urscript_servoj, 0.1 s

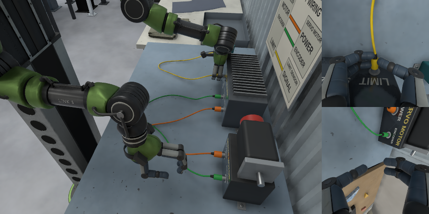R joints 3 -21 113 -13 -86 -9, 431 -270 137, 70 -9 -71, 71 25 66, 33, tips 0 -25 130, 12 25 131, -12 25 130. L joints 0 16 60 -41 -79 -83, 548 291 48, -2 1 -100, 4 100 1, 7, tips 0 12 126, 12 -10 130, -12 -14 131. Torso joints 844. Base. Camera 460 -523 645, -16 68 -71, 98 19 -4
servoj([0.0441, -0.3712, 1.9640, -0.2298, -1.4969, -0.1622]) # right
rq_move(188) # right
set_thumb([0.000, -0.025, 0.130]) # right
set_index([0.012, 0.025, 0.131]) # right
set_middle([-0.012, 0.025, 0.130]) # right
servoj([-0.0053, 0.2861, 1.0530, -0.7215, -1.3835, -1.4568]) # left
rq_move(242) # left
set_thumb([0.000, 0.012, 0.126]) # left
set_index([0.012, -0.010, 0.130]) # left
set_middle([-0.012, -0.014, 0.131]) # left
set_torso([0.844])
set_base([0.000, 0.000, 0.0000])

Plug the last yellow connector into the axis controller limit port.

servoj([-0.0051, 0.2838, 1.0568, -0.7220, -1.3839, -1.4580]) # left
rq_move(240) # left
set_thumb([0.000, 0.016, 0.127]) # left
set_index([0.012, -0.015, 0.129]) # left
set_middle([-0.012, -0.015, 0.129]) # left
set_base([0.000, 0.000, -0.0004])
